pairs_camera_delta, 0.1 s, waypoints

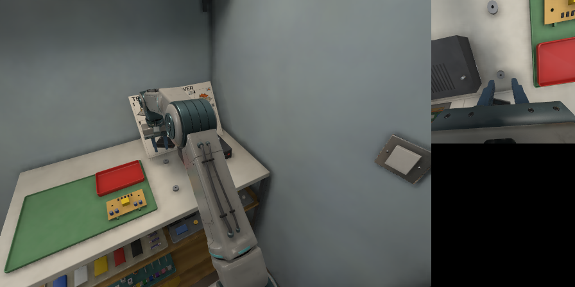R -237 18 842, 0 79 61, -92 25 -32, 34. Base. Camera 1485, 0 -79 -61

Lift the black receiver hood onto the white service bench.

position x=+1 y=-1 z=-3 rotation rx=+0.3 ry=-0.1 rz=+0.1 | base forward=-76 left=+0 turn_left=-0.2
